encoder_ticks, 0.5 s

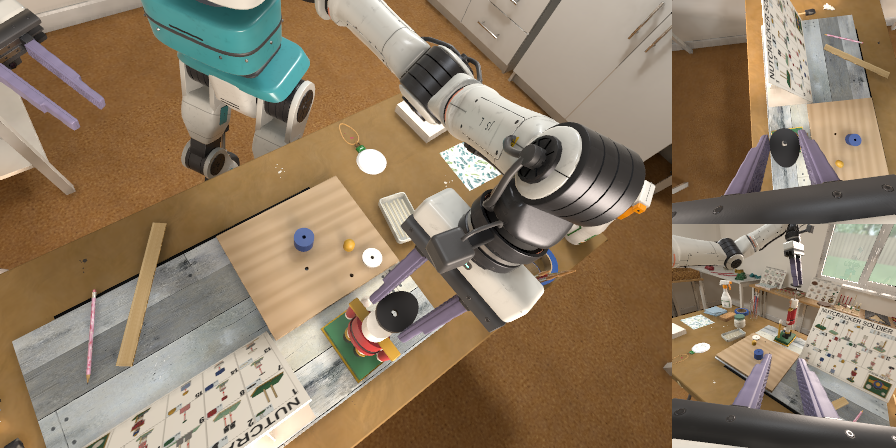R joints 122 39 -130 114 16 22 80, 428 44 337, 6 91 -40, 100 -6 0, 40. L joints 82 63 -33 53 -111 112 -44, 499 590 358, 30 -16 -94, -47 -88 1, 46. Torso joints 358. Base. Camera 635 518 801, -43 -9 -90, -43 90 11
3436,2495,571,3346,2232,2294,2960,40,2986,2769,1668,2652,784,3323,1545,46,358,0,0,2048

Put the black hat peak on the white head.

3436,2495,571,3346,2233,2295,2960,40,2953,2783,1678,2687,795,3305,1602,36,358,0,0,2048
